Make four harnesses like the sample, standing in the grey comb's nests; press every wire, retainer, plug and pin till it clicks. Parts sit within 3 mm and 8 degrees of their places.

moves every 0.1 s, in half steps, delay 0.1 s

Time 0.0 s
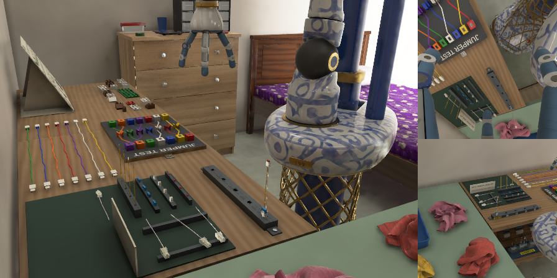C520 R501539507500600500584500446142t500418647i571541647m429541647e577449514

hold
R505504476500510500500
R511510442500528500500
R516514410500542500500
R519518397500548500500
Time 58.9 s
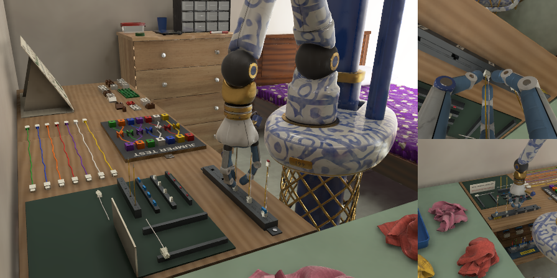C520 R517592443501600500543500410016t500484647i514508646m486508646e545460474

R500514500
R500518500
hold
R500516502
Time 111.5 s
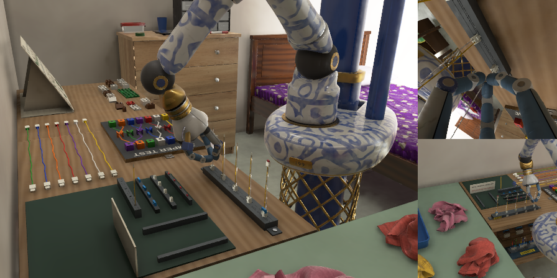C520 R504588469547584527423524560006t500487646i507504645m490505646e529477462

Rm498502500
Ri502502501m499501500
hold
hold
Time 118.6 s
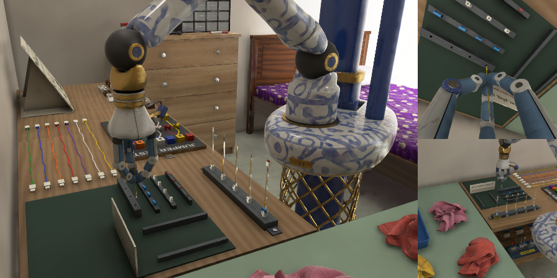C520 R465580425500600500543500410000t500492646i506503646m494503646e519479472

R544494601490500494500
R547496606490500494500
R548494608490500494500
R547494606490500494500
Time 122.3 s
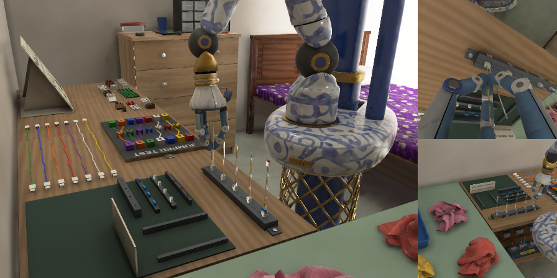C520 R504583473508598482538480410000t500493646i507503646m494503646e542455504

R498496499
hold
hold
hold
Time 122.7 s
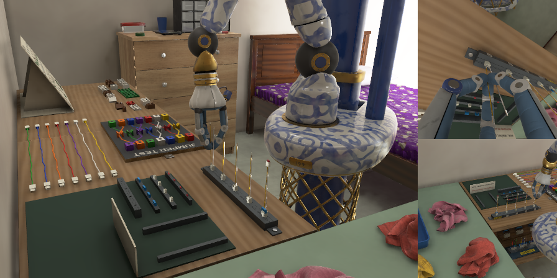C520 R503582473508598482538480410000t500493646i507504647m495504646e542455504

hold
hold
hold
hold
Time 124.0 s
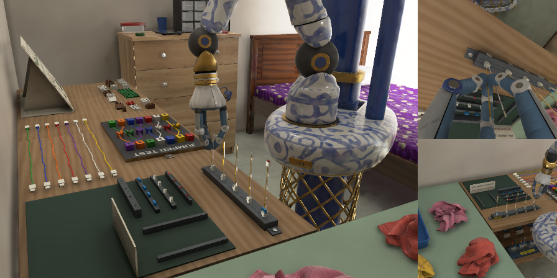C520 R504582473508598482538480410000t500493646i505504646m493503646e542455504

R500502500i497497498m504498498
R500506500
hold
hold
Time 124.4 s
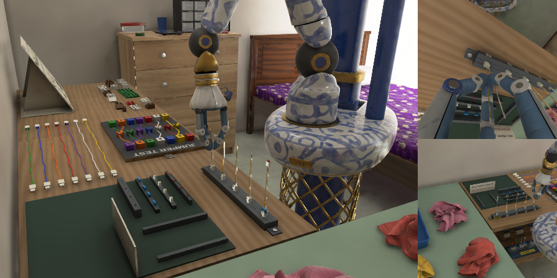C520 R504583472508598482538480410000t500493646i506504646m494503646e542455504

hold
R500498500
R500496500
R500496500
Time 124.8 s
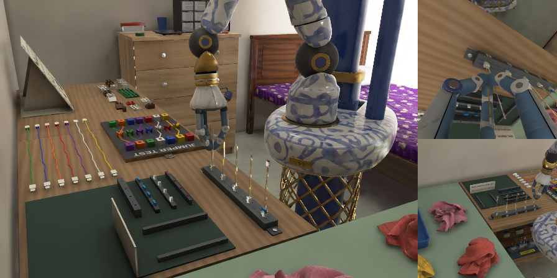C520 R504582473508598482538480410000t500493646i506504646m494504646e542455504

hold
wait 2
R499500502
hold
hold
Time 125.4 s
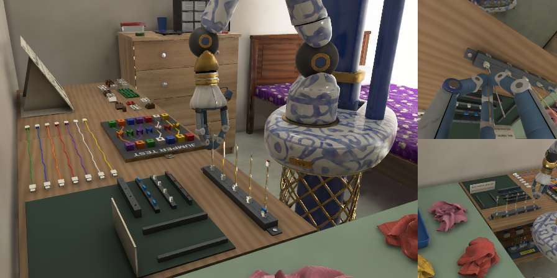C520 R504582473508598482538480410000t500493646i506504646m494504646e542455504

hold
R500502500t500502499i497498499m505499498
R500506500
hold
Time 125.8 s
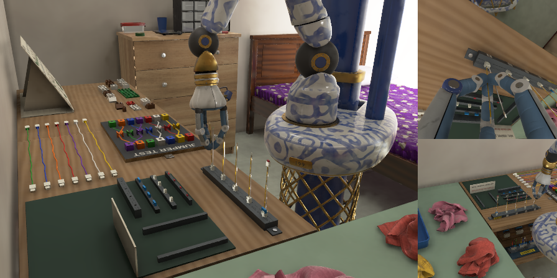C520 R504582473508598482538480410000t500493646i506504647m494504646e542455504

hold
hold
hold
R501500498505500503500
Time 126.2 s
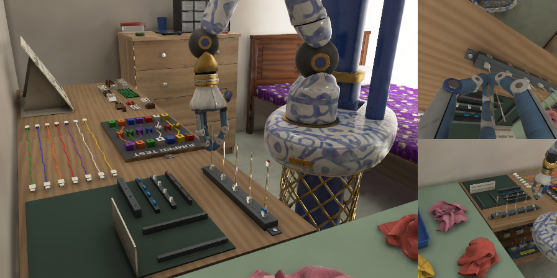C520 R504583473508598482538480410000t500493646i506504647m495504646e541456504

R503502495510498506500
R504502493512498507500i496498498m503497499
R502502491512498506500
R501502496507500504500
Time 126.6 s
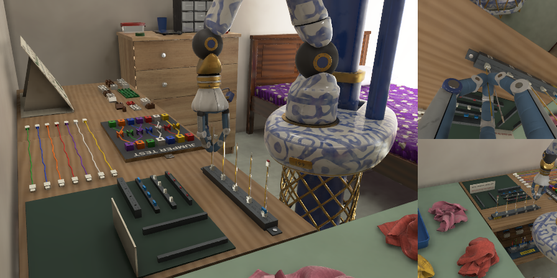C520 R504583472504599488540487409000t500493646i506504647m494504647e543455501

R500504498
hold
R500502500
hold
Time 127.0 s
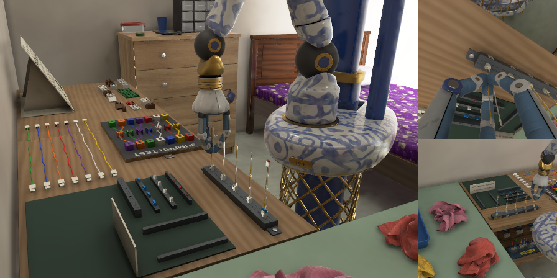C520 R504584472503599490540490409000t500493646i506504647m494504647e543455499

hold
Ri497498498m503499498
Rt500501500i499499500m501500500
R500500500t500499500i500501500m500501500
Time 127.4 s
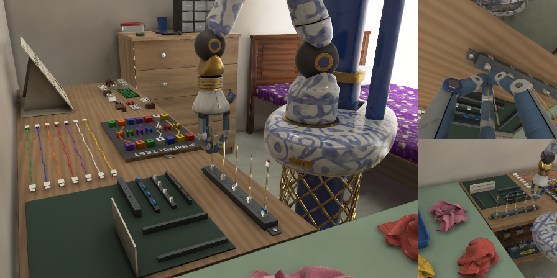C520 R504584472503599490540490409000t500493646i506504647m494503647e543455499

Rt500498500i501501500m499501500
Rt500497500i502501500m498501500
Rt500497500i502502500m498501500
Rt500495500i505503499m494504499
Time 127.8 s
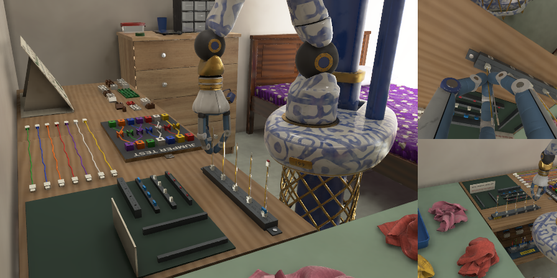C520 R504584472503599490540490409003t500491646i508505647m492505647e543455499

Rm495503499
hold
hold
hold
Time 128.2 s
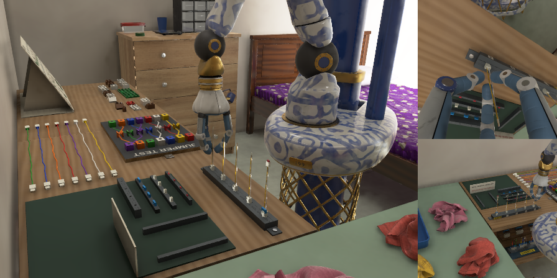C520 R504584472503599490540490409012t500486646i512507646m487507646e543455499

hold
hold
R503516495507498503500t500498500i501501500m499500500
R504532491513496503500
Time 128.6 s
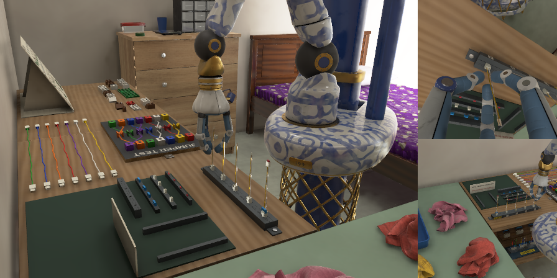C520 R504584472503600490540490409013t500486646i513507646m487508646e543455499

R506536488515494505500
R502528491511496504500
R499518496507498503500
R494510499
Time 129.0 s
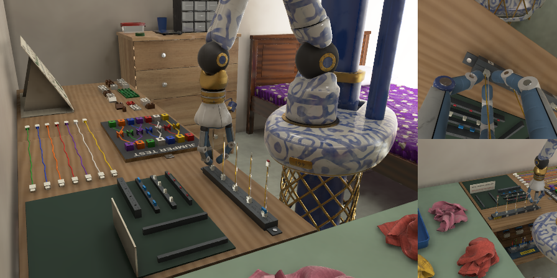C520 R505591470500600499543499410016t500484646i513508646m486508646e539458493

R496508501
R500512500
R500514500
R500516500
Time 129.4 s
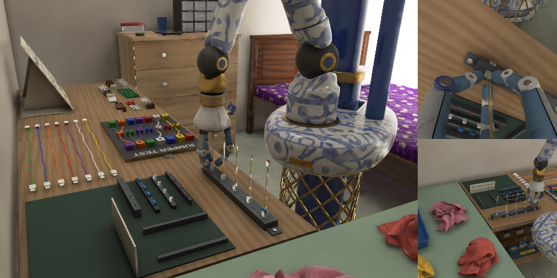C520 R504593470500600500543500410016t500484646i513508646m486508646e537459491

R500516502
hold
hold
hold
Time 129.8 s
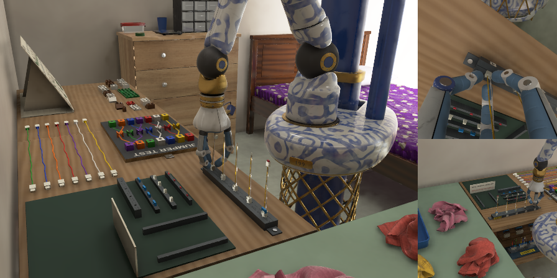C520 R504593470500600500543500410016t500484646i513508646m486508646e536459491

R502508500t500499500i501500500m499501500
R502504500
R500498500
R500492502
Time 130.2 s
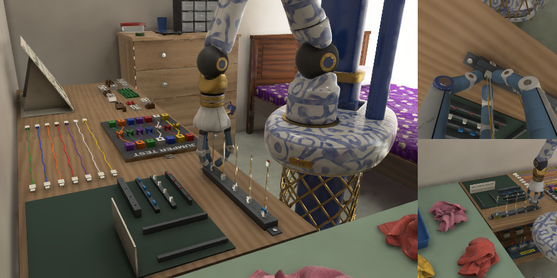C520 R504593470500600500543500410017t500484646i514508646m486508646e537459491

R502482501
R502468501
R502450501
R502434501
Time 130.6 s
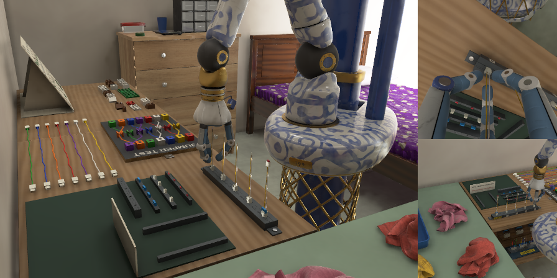C520 R504588470500600500543500410018t500483646i514508646m485509646e540457493

R500412502
R497402497t500502500i498499500m502499500
R482426475500508498500t500502499i496498498m504497498
R464464453500516498500t500510496i487492493m514492493
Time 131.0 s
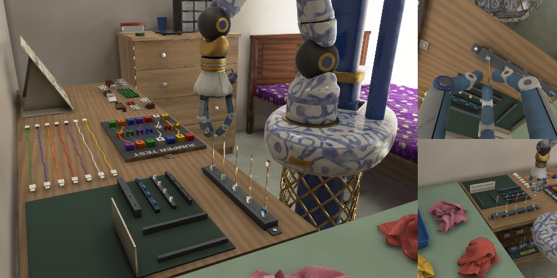C520 R504570470499600500543501410016t500484646i514508646m486508646e554452498

R447506432500522498500t500501500i498499499m502499499
R441534421500526500500t500507497i491495495m509495495
R437546416500526500500t500496503i505503504m495503504
R437548416500528502500t500502499i498499499m503499499
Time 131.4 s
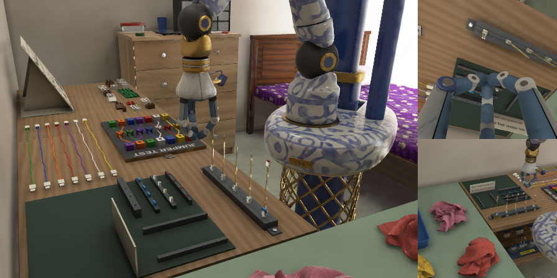C520 R493571456500600501527501404001t500490644i507504643m493504643e545455492

R437548416499528502500t500496502i505503503m495503503
R437548416499528502500
R437548416499526502500t500497502i504503503
R440548419499524502500
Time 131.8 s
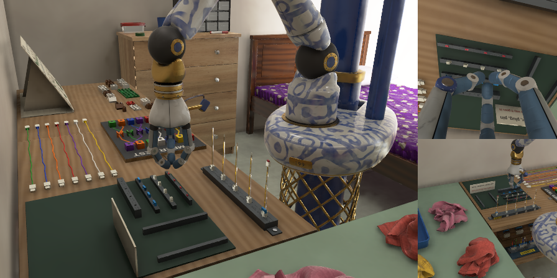C520 R480581438501600501507501400009t500487646i511506645m489506646e529466480

R454550437499520502500m499501501
R468548460499514502500
R485530481
R494512493
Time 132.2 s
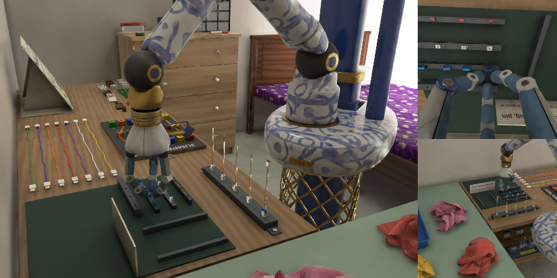C520 R471591427500600501495501400012t500486647i512507647m488507647e520479469

hold
R500500500498500500500
R500502500
R500510502
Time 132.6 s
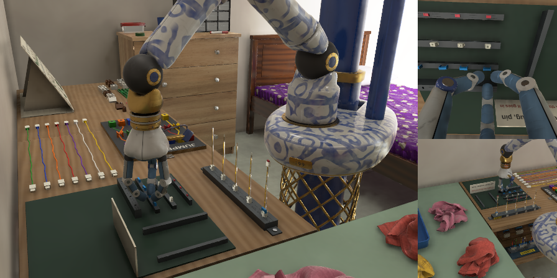C520 R470591426500600500495500400013t500486647i512507647m488507647e520480468

R500518502500502500500
R500514500
hold
hold
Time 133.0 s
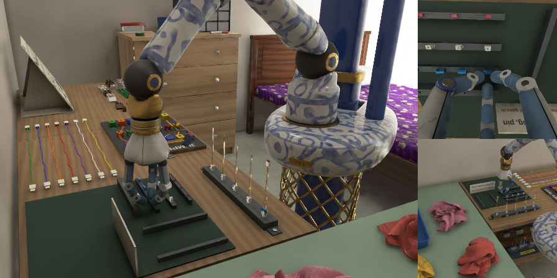C520 R470594426500600500494500400012t500486647i512507647m488507647e519481468

hold
Rt500505500i495497500m505497500
hold
Rt500505500i495497500m505497500
Rt500505500i495497500m505497500
Rt500502499i497498498m503498498
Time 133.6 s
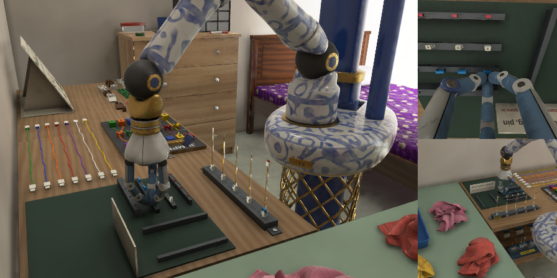C520 R470594426500600500494500400004t500490647i508505647m492505647e519481468

Rt500502498i497497497
Ri497497497
hold
R500498500
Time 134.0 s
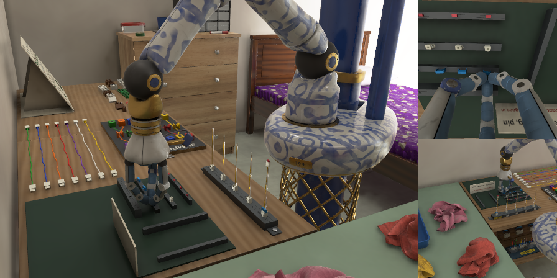C520 R470594426500600500494500400002t500490647i508506647m493504646e519481468

R500492500
R500486500
R500484500
R500488500
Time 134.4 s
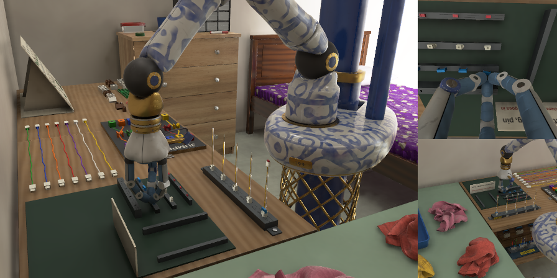C520 R470593426500600500494500400002t500490647i508506647m493503646e519481468

hold
hold
hold
R533492499500494500500
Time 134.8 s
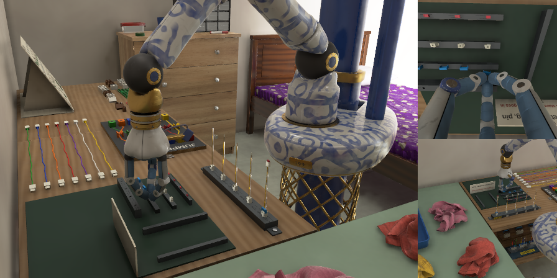C520 R470591426500600500494500400002t500490647i508506647m493503646e520480468

R567484497500488500500
R595486494502486501500
R605494492504484501500
R611498493504482499500
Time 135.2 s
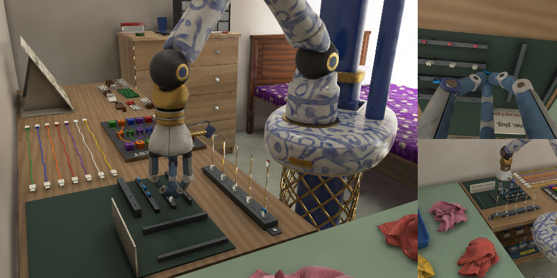C520 R485589425499600501502501400002t500490647i507506647m493503646e526474469

R614498494502482500500
R606498498502484500500
R599500502502488500500
R582502510502492500500
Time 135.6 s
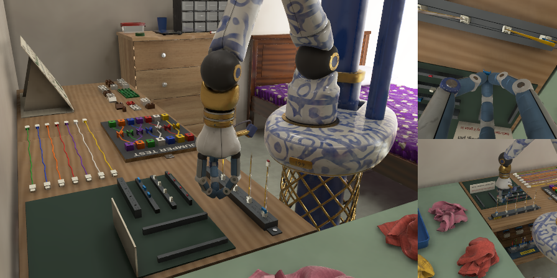C520 R508589424498600502514502401002t500490647i507506647m493503646e538467468

R564504518
R543506519
R530504514
R516500509
